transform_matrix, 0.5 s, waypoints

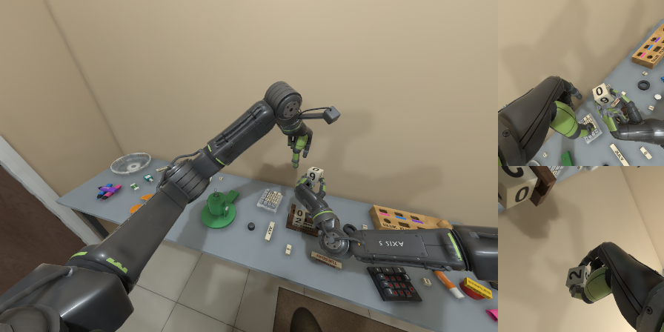R 592 -38 226, 96 -19 23, 21 97 -8, 24, tips 15 19 124, 15 70 125, 7 45 62, -10 42 56, -22 42 51. L 577 18 307, -4 -12 -99, -94 33 0, 37, tips 15 -11 124, 15 -82 126, 6 -44 74, -10 -40 66, -21 -39 60. Base. Head 17 36. Camera 107 47 601, 77 23 -59, 30 -95 1
right matrix: 0.206 0.212 0.955 0.592 -0.122 0.974 -0.190 -0.038 -0.971 -0.078 0.226 0.226; gripper: 0.024; thumb: 0.015 0.019 0.124; index: 0.015 0.070 0.125; middle: 0.007 0.045 0.062; ring: -0.010 0.042 0.056; little: -0.022 0.042 0.051
left matrix: -0.327 -0.944 -0.044 0.577 -0.937 0.330 -0.117 0.018 0.125 0.003 -0.992 0.307; gripper: 0.037; thumb: 0.015 -0.011 0.124; index: 0.015 -0.082 0.126; middle: 0.006 -0.044 0.074; ring: -0.010 -0.040 0.066; little: -0.021 -0.039 0.060
base: 0.000 0.000 0.000
head: 0.305 0.630

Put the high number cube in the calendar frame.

right matrix: 0.350 0.103 0.931 0.573 -0.264 0.964 -0.007 -0.003 -0.899 -0.243 0.365 0.247; gripper: 0.009; thumb: 0.015 0.031 0.122; index: 0.016 0.058 0.122; middle: 0.007 0.045 0.063; ring: -0.011 0.042 0.057; little: -0.021 0.042 0.051
left matrix: -0.327 -0.944 -0.045 0.577 -0.937 0.330 -0.116 0.018 0.125 0.004 -0.992 0.307; index: 0.015 -0.083 0.126; little: -0.021 -0.039 0.059
head: 0.305 0.628
